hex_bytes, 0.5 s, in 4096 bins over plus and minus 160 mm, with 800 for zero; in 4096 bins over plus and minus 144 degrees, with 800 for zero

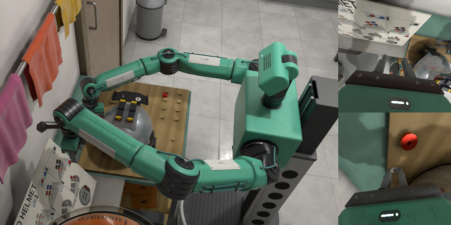R -222 1317 1008, 7 93 -37, 98 0 19, 19. L -215 1038 689, 0 100 0, 11 0 99, 45. Base. Camera 1350, 7 75 65, 100 -10 0

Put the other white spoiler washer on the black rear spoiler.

75C83B538801801803D8C80580080480080080096D800800800
